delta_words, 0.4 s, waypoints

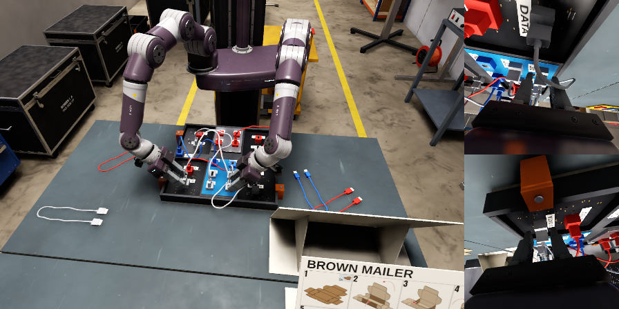R -178 767 684, 64 76 -7, 10 0 99, 36. L 5 750 648, -58 81 7, -11 1 -99, 36. Base. Camera 837, 0 69 72, 100 0 0

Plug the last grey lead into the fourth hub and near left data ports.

R left 7 up 11 away 2 tipaway 0 L right 6 up 11 away 1 tipaway 0 B500500500
